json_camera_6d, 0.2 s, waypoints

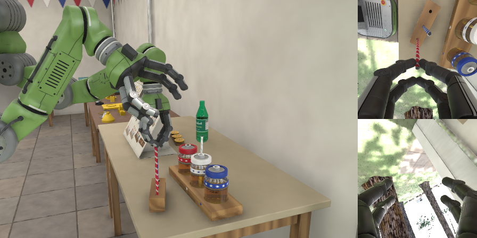R -29 -36 660, 74 67 -6, 56 -56 61, 86, tips 18 -51 147, 18 51 147, -18 51 147, -18 -51 147. L -67 70 949, 8 99 13, 91 -12 40, 2, tips 18 9 147, 18 -9 147, -18 -8 146, -18 4 146. Base. Camera 543, -1 -97 -25
{"right": {"position": [-0.029, -0.036, 0.660], "rotation": [-0.376, 0.485, 0.789, 0.559, -0.560, 0.611], "gripper": 0.086, "thumb": [0.018, -0.051, 0.147], "index": [0.018, 0.051, 0.147], "middle": [-0.018, 0.051, 0.147], "ring": [-0.018, -0.051, 0.147]}, "left": {"position": [-0.067, 0.070, 0.949], "rotation": [-0.414, -0.083, 0.906, 0.907, -0.121, 0.403], "gripper": 0.002, "thumb": [0.018, 0.009, 0.147], "index": [0.018, -0.009, 0.147], "middle": [-0.018, -0.008, 0.146], "ring": [-0.018, 0.004, 0.146]}, "base": [0.000, 0.000, 0.000]}

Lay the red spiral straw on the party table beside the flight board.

{"right": {"position": [-0.030, -0.036, 0.660], "rotation": [-0.376, 0.486, 0.789, 0.559, -0.560, 0.612], "gripper": 0.086, "thumb": [0.019, -0.052, 0.147], "index": [0.018, 0.051, 0.147], "middle": [-0.018, 0.052, 0.147], "ring": [-0.018, -0.051, 0.147]}, "left": {"position": [-0.063, 0.029, 0.946], "rotation": [-0.406, -0.085, 0.910, 0.911, -0.119, 0.396], "gripper": 0.000, "thumb": [0.018, 0.002, 0.144], "index": [0.018, 0.002, 0.143], "middle": [-0.018, 0.000, 0.143], "ring": [-0.018, -0.004, 0.143]}, "base": [0.000, 0.000, 0.000]}
